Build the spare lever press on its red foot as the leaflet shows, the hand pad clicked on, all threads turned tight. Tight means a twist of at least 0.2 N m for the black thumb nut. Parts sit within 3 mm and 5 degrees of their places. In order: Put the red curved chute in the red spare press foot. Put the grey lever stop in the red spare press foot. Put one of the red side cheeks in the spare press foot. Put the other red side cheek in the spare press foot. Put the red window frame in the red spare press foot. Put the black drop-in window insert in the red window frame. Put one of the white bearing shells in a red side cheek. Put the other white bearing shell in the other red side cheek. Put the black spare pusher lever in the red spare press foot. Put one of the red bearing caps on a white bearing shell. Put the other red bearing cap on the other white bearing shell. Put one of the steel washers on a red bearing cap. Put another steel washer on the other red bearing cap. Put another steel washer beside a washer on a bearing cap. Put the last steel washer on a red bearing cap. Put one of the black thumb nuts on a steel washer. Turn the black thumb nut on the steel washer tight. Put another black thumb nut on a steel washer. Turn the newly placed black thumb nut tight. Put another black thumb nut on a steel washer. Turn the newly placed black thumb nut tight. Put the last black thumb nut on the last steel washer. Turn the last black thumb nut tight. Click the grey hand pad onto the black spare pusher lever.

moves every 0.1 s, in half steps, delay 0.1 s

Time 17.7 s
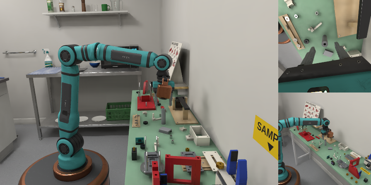C515 R531597529500600500600500500065

R500522503
R500544503
R500558503
R500558503
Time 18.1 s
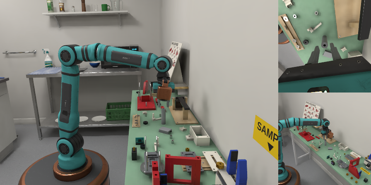C515 R531601529500600500600500500036

R498546501
R497528502
hold
hold
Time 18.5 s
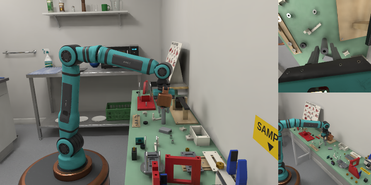C515 R531608529500600500600500500036

hold
hold
R498498501500500500464
hold
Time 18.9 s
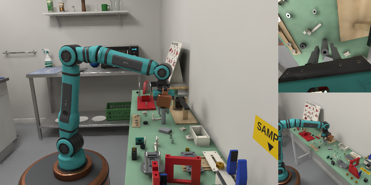C515 R531609529500600500600500500036

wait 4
R500496500
R498492501
R497482502
R496468508
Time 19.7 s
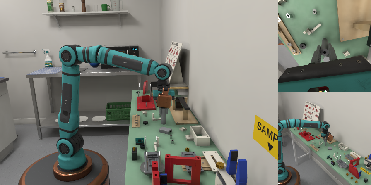C515 R531608529500600500600500500022

R492450519
R487434535
R479424561
R469424589
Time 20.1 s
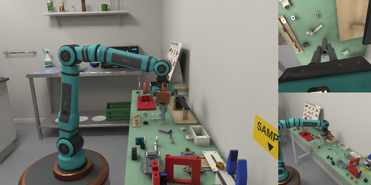C515 R530601533500600500600500500022

R460434616
R453444634
R449456647
R447464651
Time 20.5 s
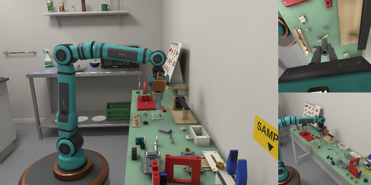C515 R524591550500600499600500500022

R445470655
R446476654503498500500
R448486650
R453500639
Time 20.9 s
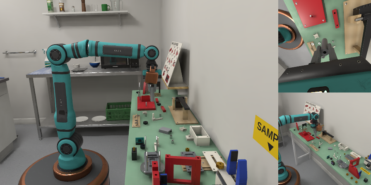C515 R517587571500600499600500500022

R460518613
R468534587
R478542554
R486540531
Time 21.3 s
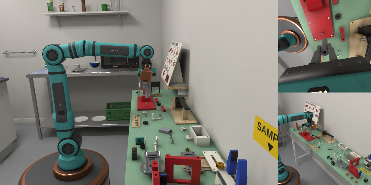C515 R511589590500600500600500501022

R493528513
R496516505
hold
R498502501
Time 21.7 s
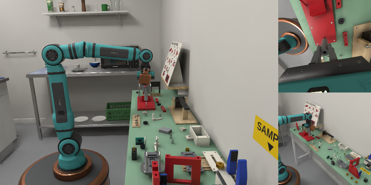C515 R509594594500600500600500501022

hold
hold
hold
R497504500
R498510501
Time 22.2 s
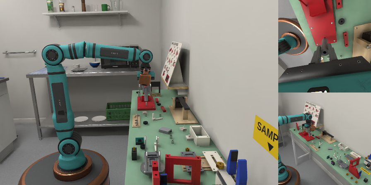C515 R509595594500600500600500501022

R498514501
R498516501
R497522500
R497528500
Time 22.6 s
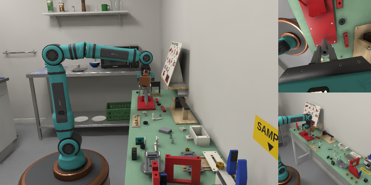C515 R509597595500600500600500501022

R497534500
R497534500499500498500
R497528500
R497520500
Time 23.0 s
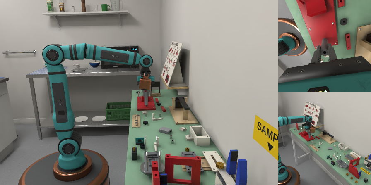C515 R509603595500600500600500501022

R497512500
hold
hold
hold
R499500498500500500510
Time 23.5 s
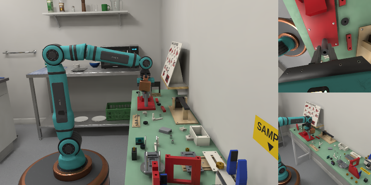C515 R509605595500600500600500501022

R499500498500500500508
hold
hold
hold
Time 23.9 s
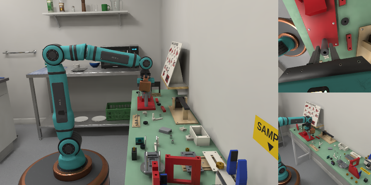C515 R509605594500600500600500501030

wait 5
R499494498
R499490498
R497480500
R498468501
R497450510
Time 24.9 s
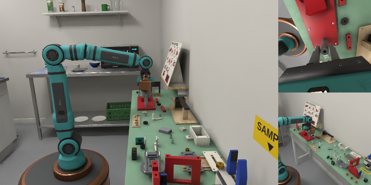C515 R509603594500600500600500501030

R499434521500502500500
R499428551500504500500
R500430583500506500500
R500444616501508502500
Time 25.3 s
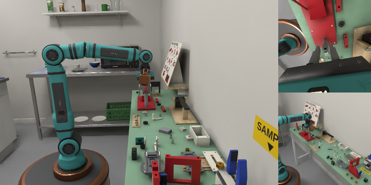C515 R509593601500600499600500499030

R501458640501510502500
R502472654501512502500
R504482663500512500500
R502488667502512499500
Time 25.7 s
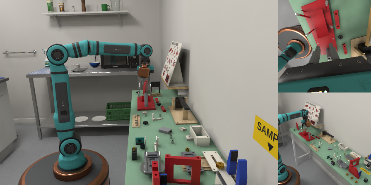C515 R510587623500600499600500493030

R502490667502512499500
R502492667503512500500
R502492667503512500500
R502492667503512500500
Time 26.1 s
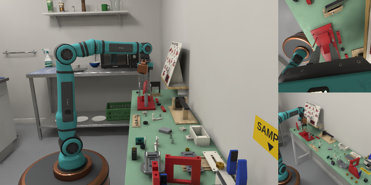C515 R511586649500600499599500486030

R502492667503512500500
R502494667503512500500
R500498666503512500500
R500506658503512500500
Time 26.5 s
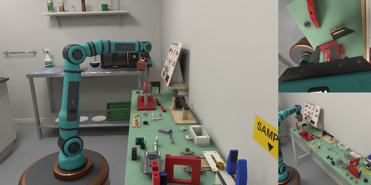C515 R511585672500600499598500481030

R500518646503512500500
R501532620
R501544590502506499500
R500546556502504499500
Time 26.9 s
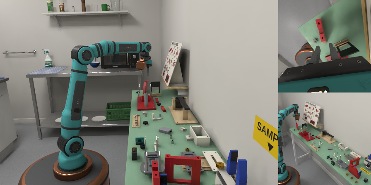C515 R512588694500600499597500475030

R499542531
R498530514
R499518506
R498508501
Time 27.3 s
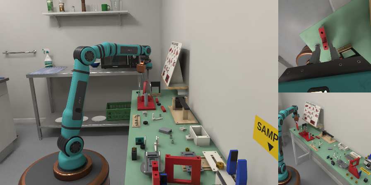C515 R512595700500600500597500474030

hold
hold
hold
R498504497
R498514497
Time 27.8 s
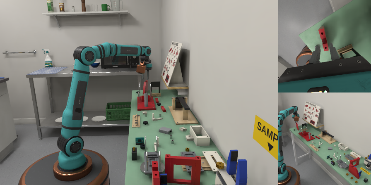C515 R512596700500600500597500474030

R498532494
R498546494
R498556494
R498554497
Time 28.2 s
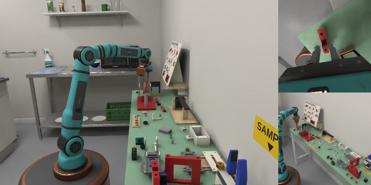C515 R512602699500600500597500474030

R498544497
R497532500
hold
hold
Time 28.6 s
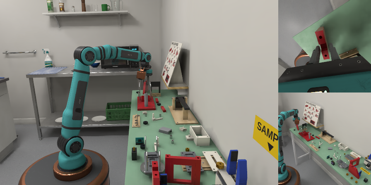C515 R512609699500600500597500474030

R499500498
hold
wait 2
R497496500500500500470
hold
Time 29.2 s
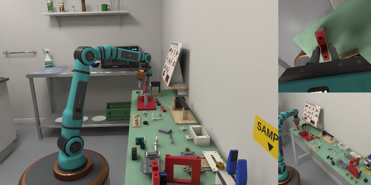C515 R512609699500600500597500474029

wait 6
R498496497
hold
hold
R499494498
R499488498
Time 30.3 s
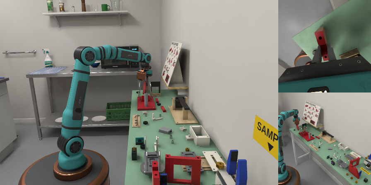C515 R512609699500600500597500474018

R498476497
R498460494
R499434486
R499410476500498500500
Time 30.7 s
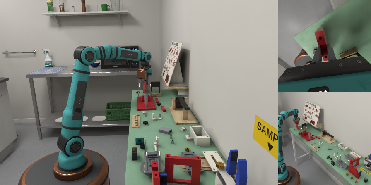C515 R512606699500600500597500474018

R503390455500494500500
R505378431500492500500
R508380401500488500500
R509388377500486500500
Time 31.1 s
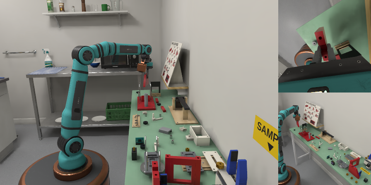C515 R513589692500600500597500477018

R514402356500484500500
R514416343500482500500
R515428335500482500500
R516436332499480498500
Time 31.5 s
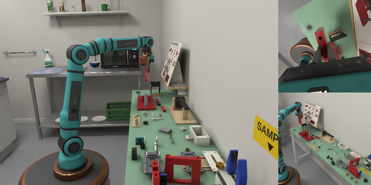C515 R515575670500600501599500486018

R515446335497482500500
R514460343497482500500
R511484366497484500500
R509508393499488498500
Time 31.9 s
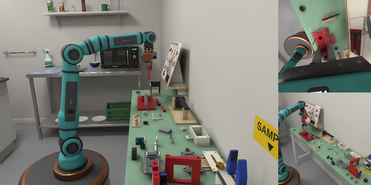C515 R518567643500600500600500497018

R504524426499492498500
R500532454
R500526477
R499518488500498500500
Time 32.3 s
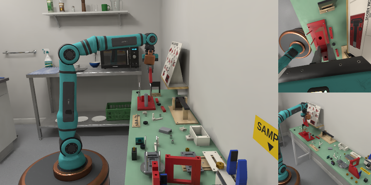C515 R519571633500600500600500500018

hold
hold
hold
hold
hold
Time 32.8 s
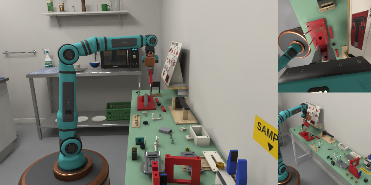C515 R519572633500600500600500501018

R497504500
R499510498
R499516498
R498520497
R496536498
